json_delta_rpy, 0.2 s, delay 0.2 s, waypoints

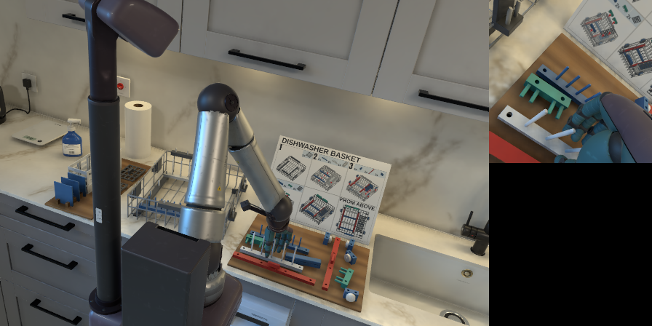R 413 -105 44, -14 0 -99, 99 -1 -14, 25, tips 15 27 124, 21 67 126, 4 67 126, -13 67 122, -28 69 109. Base. Camera -632 -269 900, 85 23 -47, 33 -94 13

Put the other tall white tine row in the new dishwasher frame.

{"arm": {"position": {"x": -0.1, "y": -0.1, "z": -20.2}, "rotation": {"roll": 0.0, "pitch": -0.2, "yaw": 0.0}, "thumb": {"thumb_x": -0.1, "thumb_y": -0.9, "thumb_z": -0.3}, "index": {"index_x": 0.0, "index_y": -0.1, "index_z": 0.0}, "middle": {"middle_x": 0.0, "middle_y": -0.1, "middle_z": 0.0}, "ring": {"ring_x": 0.0, "ring_y": -0.1, "ring_z": 0.0}, "little": {"little_x": 0.0, "little_y": 0.7, "little_z": 0.0}}, "base": {"forward": -0.2, "left": 0.3, "turn_left": 0.0}}
